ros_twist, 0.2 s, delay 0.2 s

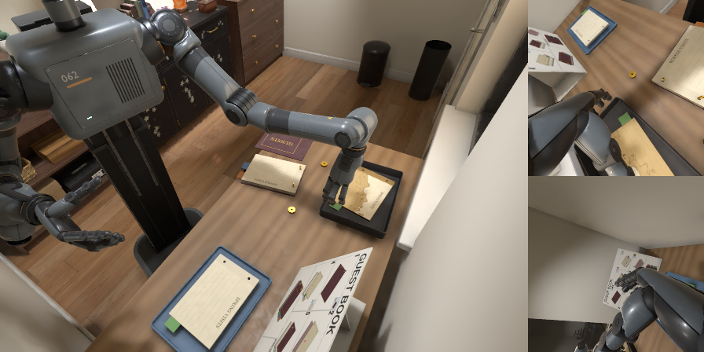R 430 -171 364, 41 89 21, 87 -32 -38, 96, tips 17 -13 122, 29 106 123, 6 107 125, -18 107 121. L 607 420 121, -6 48 -87, -14 86 49, 96, tips 17 36 107, 32 -129 108, 6 -129 109, -19 -114 112. Camera 912 -154 812, -52 43 -73, 68 73 -5

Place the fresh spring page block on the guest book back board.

right_twist: {linear: {x: 0.000, y: 0.000, z: 0.000}, angular: {x: 0.00, y: 0.00, z: 0.00}}
right_gripper: {position: 0.096}
right_thumb: {thumb_x: 0.000, thumb_y: 0.000, thumb_z: 0.000}
right_index: {index_x: 0.000, index_y: 0.000, index_z: 0.000}
right_middle: {middle_x: 0.000, middle_y: 0.000, middle_z: 0.000}
right_ring: {ring_x: 0.000, ring_y: 0.000, ring_z: 0.000}
left_twist: {linear: {x: -0.009, y: -0.091, z: 0.025}, angular: {x: 0.42, y: -0.04, z: 0.24}}
left_gripper: {position: 0.096}
left_thumb: {thumb_x: 0.002, thumb_y: -0.018, thumb_z: 0.011}
left_index: {index_x: 0.001, index_y: 0.026, index_z: 0.012}
left_middle: {middle_x: 0.000, middle_y: 0.007, middle_z: 0.002}
left_ring: {ring_x: 0.001, ring_y: 0.007, ring_z: 0.007}
